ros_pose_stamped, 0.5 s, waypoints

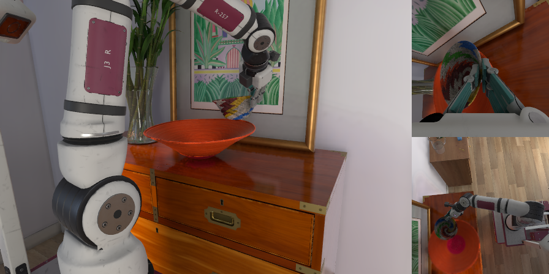R 828 -68 214, 66 28 -70, -18 -84 -51, 5. Camera 25 -390 306, 82 52 -24, 53 -85 -3
pose: {position: {x: 0.8283, y: -0.0675, z: 0.2139}, orientation: {x: -0.905, y: 0.178, z: -0.320, w: 0.217}}
gripper: {position: 0.0053}

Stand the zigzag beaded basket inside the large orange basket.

pose: {position: {x: 0.8249, y: 0.0406, z: 0.1603}, orientation: {x: -0.919, y: 0.048, z: -0.281, w: 0.270}}
gripper: {position: 0.0003}
